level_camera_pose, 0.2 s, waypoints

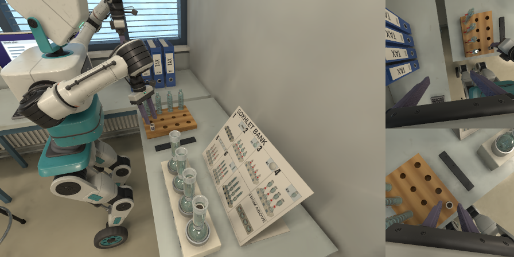R -209 569 764, 22 97 -11, -45 0 -89, 48. L -368 319 1041, 0 100 0, 32 0 -95, 128. Base. Camera 672, 1 63 77, 100 -2 0
R448642441522597489455500411048 L408580510500600500532500405128 B500500500

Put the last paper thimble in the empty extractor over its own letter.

R448651441522597489455500411048 B499500500
